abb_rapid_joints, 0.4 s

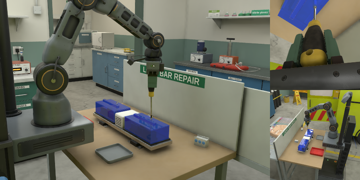R joints 10 17 106 0 56 -150, 483 -73 269, 1 0 -100, 64 77 1, 33. Torso joints 581. Base. Camera -241 -951 513, 57 79 -23, 81 -58 2
MoveAbsJ [9.9,17.4,106.2,0.2,56.1,-149.9], vmax, fine, tool0;
g_MoveTo 32.6;
Set_torso [581.4];
Set_base [0.0,0.0,0.0];

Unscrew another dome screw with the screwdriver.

MoveAbsJ [9.9,17.7,106.0,0.3,56.0,-167.5], vmax, fine, tool0;
g_MoveTo 16.4;
Set_base [0.2,0.0,0.0];
